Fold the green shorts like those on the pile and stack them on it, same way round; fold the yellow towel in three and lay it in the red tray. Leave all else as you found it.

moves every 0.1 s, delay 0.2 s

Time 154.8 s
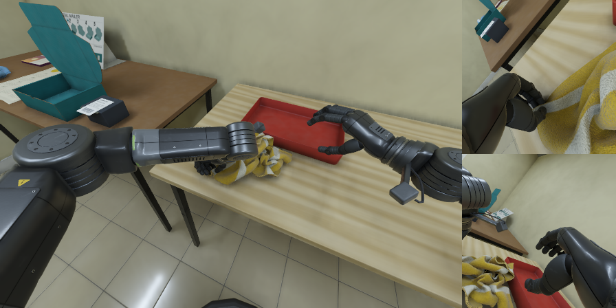C545 R557571337453566559459425552059t515510625i522584625m504584625r487585622l473587609e639552237 L490613342500600500575500434001t517457621i520441623m505441623r487441622l472439610e434556299 E494536

Lt503471483i497521492m500507498r500503500l500503500
Lt503471482
Li497522491m500508497r500502500l501502500
Lt506470482i502523490r500502500l501502500
hold
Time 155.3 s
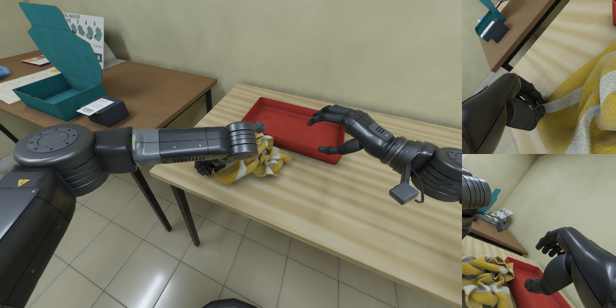C545 R557571337453566559459425552059t515510625i522584625m504584625r487585622l473587609e639552237 L490613342500600501575501434000t515454620i518440625m503444623r487444622l472442610e434556299 E494536

Li503524490
hold
Lm502508497
Lr500501500
Lt506470481l500501500
Lm502509497
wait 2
L499499499t506469481
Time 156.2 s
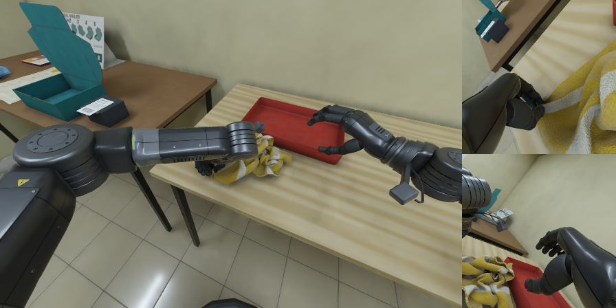C545 R557571337453566559459425552059t515510625i522584625m504584625r487585622l473587609e639552237 L489612342499600500575501434000t515454621i518440625m503444623r487446622l473445610e434556299 E494536

L499495500500501500500
L500487501501503500500i501525489m501509496
L500478501501504500500r500501500e499479499
L499470501501505501500m501510496l500501500e498468498
L499467501501505501500t504468480e499470498
L499467501501506501500
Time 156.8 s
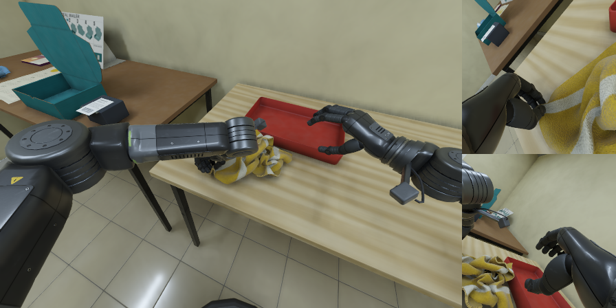C545 R557571337453566559459425552059t515510625i522584625m504584625r487585622l473587609e639552237 L490608342499600501573501431000t517454621i522440625m504444624r487447622l473445610e434553298 E494536

L499466502501506501500r500501500
L499466502501506501500i497526489m500510495
L500466502501506501500l500501500
L500466501502506501500e499477495
L500466501503506501500t504467479m501510495r500501500e500468492
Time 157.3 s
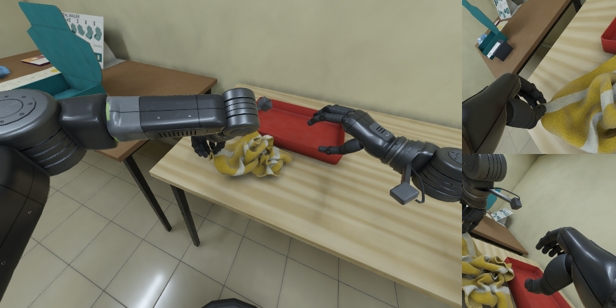C545 R557571337453566559459425552059t515510625i522584625m504584625r487585622l473587609e639552237 L489592344497600503565504424000t517454621i522440626m504445624r487448622l473446610e432541297 E494536

L500466501504506502500i499527488e500468491
L500466501505505502500l500501500
L499467501506505502500m502510495
L499466501506505502500
L499467501506505503500
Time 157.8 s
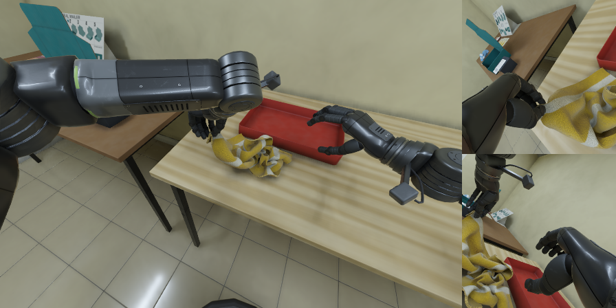C545 R557571337453566559459425552059t515510625i522584625m504584625r487585622l473587609e639553237 L490576345495599509557510419000t516454621i520440626m503445624r487449622l473447610e432528294 E494536

L500467500506505503500
L500466500506505502500
L500466500506505502500e499482491
L500466501506506502500
L500466501506506503500
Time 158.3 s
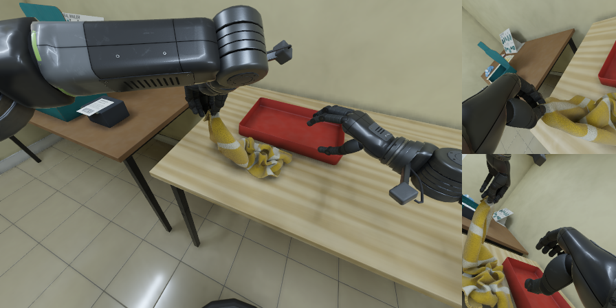C545 R557571337453566559459425552059t515510625i522584625m504584625r487585622l473587609e639553237 L490559346492598519549521415000t516454621i520440626m504445624r487449622l473447610e431521291 E494536

L500467500506505503500
L499466500506505502500
L500466500506505502500
L499466501506505502500e499486491
L500466500507506502500e500485490
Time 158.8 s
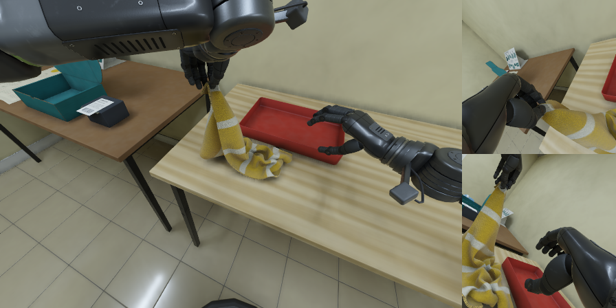C545 R557571337453566559459425552059t515510625i522584625m504584625r487585622l473587609e639552237 L490542348490595530540532414000t517454621i520440626m504445624r487449622l473447610e430513286 E494536

L500466500507506502500
L499467500506505503500
L499466501506505503500
L500467500506505502500
L500466500506505502500
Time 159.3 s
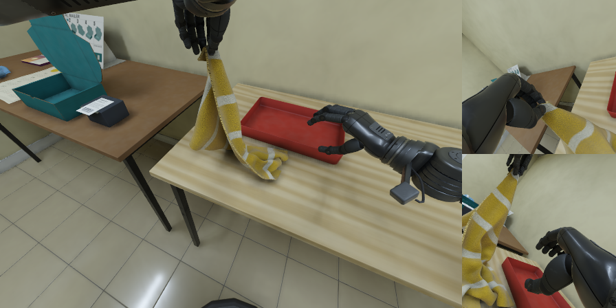C545 R557571337453566559459425552059t515510625i522584625m504584625r487585622l473587609e639552237 L491525349489591541530542414000t517453621i520440626m504445624r487449622l473447610e429506282 E494536

L500467500506505502500e500489491
L500467500506506502500
L499470499506505502500
L499473499505504502500
L499481500504503502500
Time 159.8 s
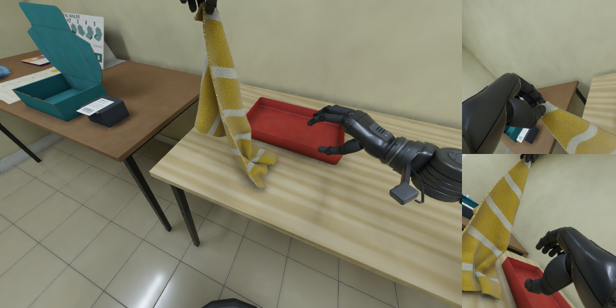C545 R557571337453566559459425552059t515510625i522584625m504584625r487585622l473587609e639552237 L491509350489586550521551417000t517453621i520440626m504445624r487449622l473447610e429502278 E494536

L500487500
L499493499502501500500
hold
hold
hold
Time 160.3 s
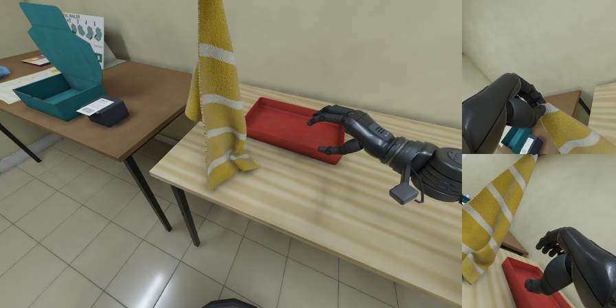C545 R557571337453566559459425552059t515510625i522584625m504584625r487585622l473587609e639553237 L491501351490582556515557419000t517453621i520440626m504445624r487449622l473447610e429500276 E494536

hold
hold
E501498
E503483
E508459
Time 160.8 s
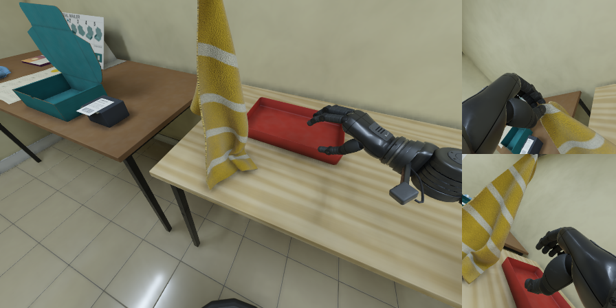C545 R557571337453566559459425552059t515510625i522584625m504584625r487585622l473587609e639553237 L491501351490582556515557419000t517453621i520440626m504445624r487449622l473447610e429500276 E494536

E511440
E511441
hold
hold
hold
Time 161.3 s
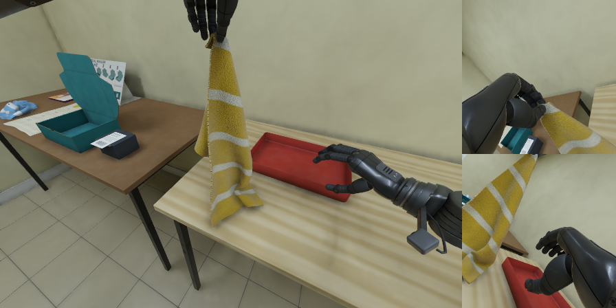C533 R561575333456566561461425553059t515510625i522584625m504584625r487585622l473587609e639557230 L496505349492582556512557419000t517453621i520440626m504445624r487449622l473447610e431504277 E496524

hold
hold
hold
hold
hold
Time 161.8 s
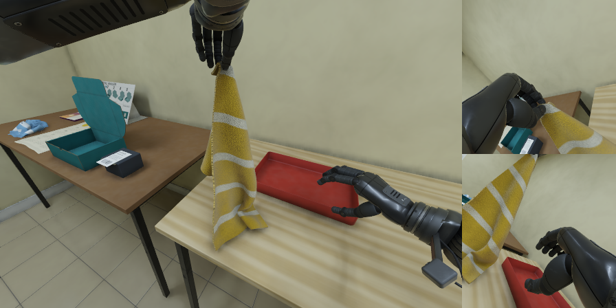C530 R562577332457566561462425554059t515510625i522584625m504584625r487585622l473587609e639558228 L497506349493582556511557418000t517453621i520440626m504445624r487449622l473447610e431505278 E497520

hold
hold
hold
hold
hold
